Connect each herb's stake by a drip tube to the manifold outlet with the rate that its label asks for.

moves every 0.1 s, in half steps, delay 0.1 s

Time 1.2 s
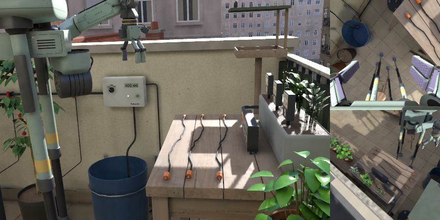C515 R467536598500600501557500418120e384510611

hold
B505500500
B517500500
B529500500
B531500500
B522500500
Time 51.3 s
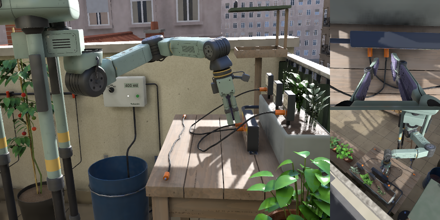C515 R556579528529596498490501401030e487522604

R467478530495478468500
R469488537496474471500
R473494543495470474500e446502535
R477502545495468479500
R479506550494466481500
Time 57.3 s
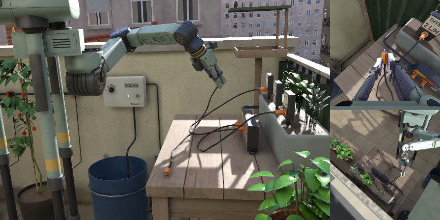C515 R556555568556579526548495412013e459514617

R542480411504540500500
R540482406504540501500
R535488402502540501500
R528492397502540501500
R522496391502540501500
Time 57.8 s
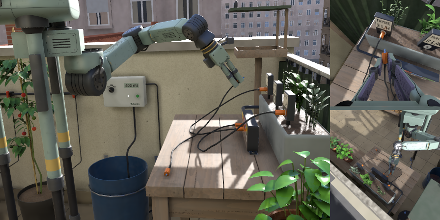C515 R566551544561579507514499401013e474514610

R515500388503538503500
R509504397500534504500
R503506413500528504500
R500506438499518502500
R498504465499510502500
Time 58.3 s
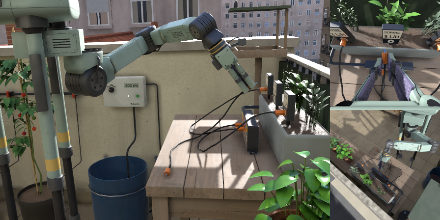C515 R568552519559581492487500401013e487514601

hold
hold
hold
hold
R504506500502500511500
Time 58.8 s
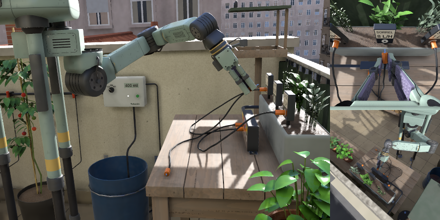C515 R568552518558581491485500401013e487514601

R511512500505500526500
R516518497506502534500
R516518497507502537500
R516518497507500537500
R520518497507500537500
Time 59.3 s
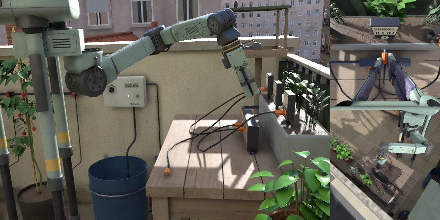C515 R572556518533594495484500401013e496514591

R526520495506502534500
R530518494505502532500
R532512495505500521500
R532506495502500511500
R526502495
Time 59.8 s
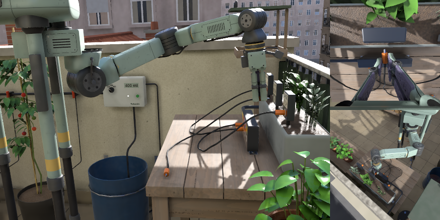C515 R579560516510600498483500401013e507516577

R520500497
R522500498
R527500495500500496500
R532500495
R536500495498500489500
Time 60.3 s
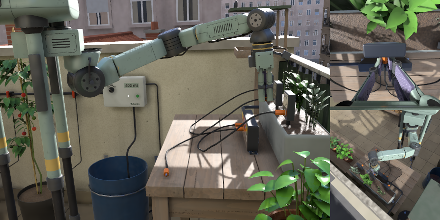C515 R583560516508600499483500401013e509517572

R534500494
R525498497
R514498497498498493500
R504498500500498496500
R498498499
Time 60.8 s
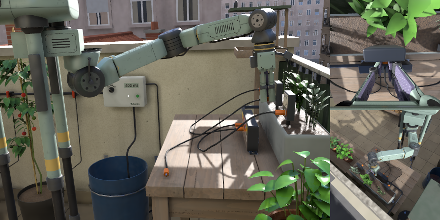C515 R584560516509600499482500402013e509517572

R494498500499498497500
hold
hold
hold
R496496500500500500517
hold
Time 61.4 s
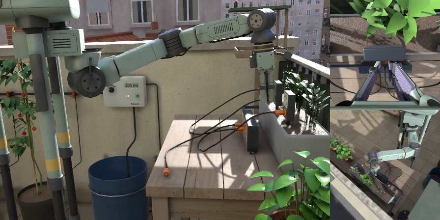C515 R584560516510599498483500401013e509517573

R498496499
R500494500
R494478500497500490500
R484458498496502481500
R467450496494508472500
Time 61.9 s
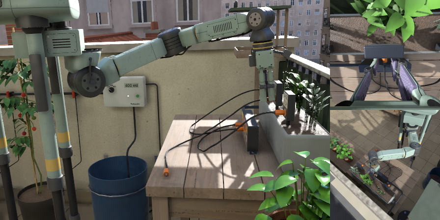C515 R583557516514599498483500401030e506514577

R458456493493512467500
R451470488494514466500e453494568
R447480482495518468500
R443490474495522473500
R442498467497526475500
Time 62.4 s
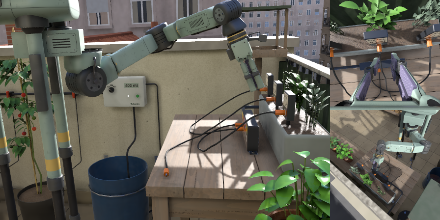C515 R571548512541591490471502404030e494512593

R438508460496530477500
R438512455498532478500
R435518452499534480500
R433524451500534483500
R426532453501536487500
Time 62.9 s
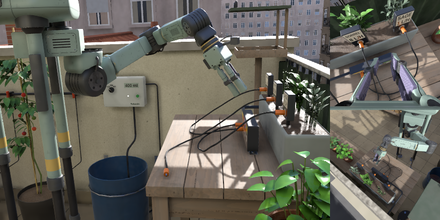C515 R555551501554580475447509416030e489516600

R420536452502536490500
R414540455504538495500
R411544458506538500500
R412548460508536507500
R415548464510534512500
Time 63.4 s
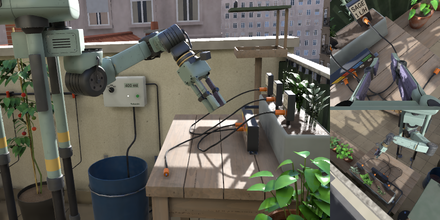C515 R533561490548578461424516437030e489522602

R416548462514534514500
R417546460517532513500
R416548455518532513500
R415550453517532513500
R420548452513530511500
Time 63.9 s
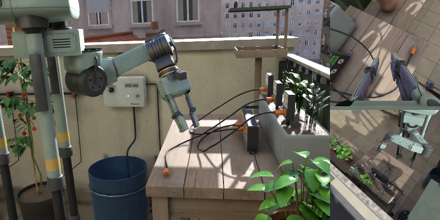C515 R512573479527588461407513464030e499521591

R425544455510526512500
R443534464510520512500
R463522473509514510500
R482510487504508506500
hold
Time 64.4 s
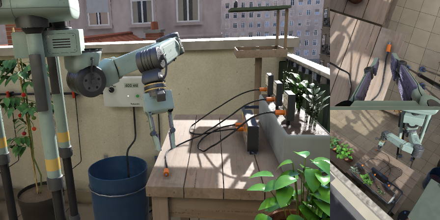C515 R497582469512593466402506483030e508521578

hold
hold
R502508490510506502500
R503518480519512505500
R506526472525516507500
